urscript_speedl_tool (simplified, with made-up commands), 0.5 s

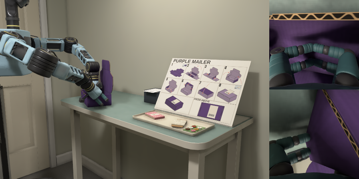R -178 304 1331, 42 70 58, -56 -30 77, 9, tips 19 -14 106, 19 11 108, -19 11 107, -19 -14 106. L -240 333 1428, 7 98 -20, -34 21 92, 0, tips 19 3 106, 19 -6 107, -19 -5 107, -19 4 106. Base. Camera 1126, 0 17 98, 100 0 0

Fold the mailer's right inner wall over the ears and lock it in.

right: speedl(in_tool([-0.010, 0.005, -0.018, 0.03, 0.30, 0.14]), a=5)
right: rq_move(192)
right: set_thumb([0.000, -0.019, 0.004])
right: set_index([0.000, 0.024, 0.001])
right: set_middle([0.000, 0.016, 0.003])
right: set_ring([0.000, -0.019, 0.002])
left: speedl(in_tool([0.000, 0.000, 0.000, 0.00, 0.00, 0.00]), a=5)
left: rq_move(255)
left: set_thumb([0.000, 0.000, 0.000])
left: set_index([0.000, 0.000, 0.000])
left: set_middle([0.000, 0.000, 0.000])
left: set_ring([0.000, 0.000, 0.000])
set_base([0.000, 0.000, 0.000])
